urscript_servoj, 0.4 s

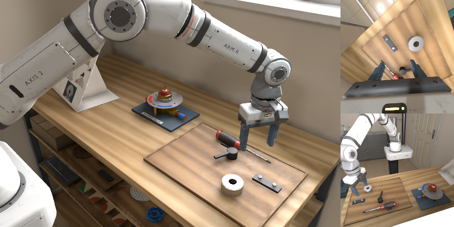R joints 32 51 69 2 60 -91, 634 -352 127, 1 2 -100, -85 52 0, 70. Torso joints 526. Base. Camera -15 -664 639, 61 60 -52, 70 -72 -1
servoj([0.5585, 0.8839, 1.2060, 0.0273, 1.0527, -1.5938])
rq_move(92)
set_torso([0.526])
set_base([0.000, 0.000, 0.0000])

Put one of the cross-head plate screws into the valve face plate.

servoj([0.5807, 0.9023, 1.1722, 0.0057, 1.0551, -1.6263])
set_base([0.000, 0.000, 0.0004])
